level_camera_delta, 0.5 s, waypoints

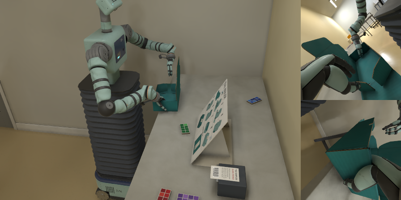R 38 905 1472, 48 86 -19, 32 4 95, 4, tips 11 31 103, 18 47 103, 4 50 103. L 86 799 1767, -1 94 -33, 2 33 94, 22, tips 12 -22 105, 18 -57 106, 3 -57 105. Base. Camera 922, -3 49 87, 100 7 0

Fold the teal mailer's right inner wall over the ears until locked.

R499505500498501499496t504522489i499488494m500495498 L503513567481492500512t500506500i500495500m500494500 B500500500
